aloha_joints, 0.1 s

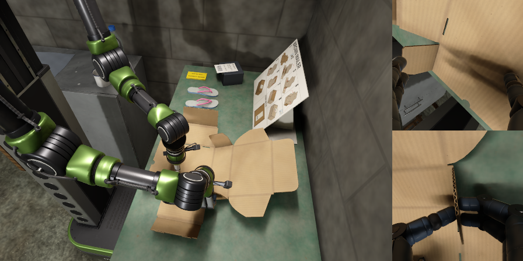R joints 1 9 75 50 -78 74, 563 -130 64, 23 14 -96, 2 -99 -14, 0, tips 0 -8 129, 12 8 130, -12 9 131. L joints -38 9 77 2 -83 147, 401 25 62, -19 56 -81, 26 -76 -59, 126, tips 0 73 146, 12 -74 146, -12 -74 146. Torso joints 786. Base. Camera 577 -500 804, -12 65 -75, 99 17 0
[-0.659, 0.160, 1.346, 0.036, -1.450, 2.559, 1.00, 0.000, 0.073, 0.146, 0.012, -0.074, 0.146, -0.012, -0.074, 0.146, 0.023, 0.156, 1.307, 0.869, -1.354, 1.299, 0.00, 0.000, -0.008, 0.129, 0.012, 0.008, 0.130, -0.012, 0.009, 0.131, 0.786, 0.000, 0.000, 0.000]

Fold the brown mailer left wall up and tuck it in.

[-0.668, 0.180, 1.292, 0.013, -1.442, 2.576, 1.00, 0.000, 0.092, 0.136, 0.012, -0.073, 0.146, -0.012, -0.074, 0.147, 0.028, -0.105, 1.506, 1.013, -1.090, 0.908, 0.00, 0.000, -0.003, 0.125, 0.012, 0.005, 0.128, -0.012, 0.005, 0.128, 0.785, 0.000, 0.000, 0.000]
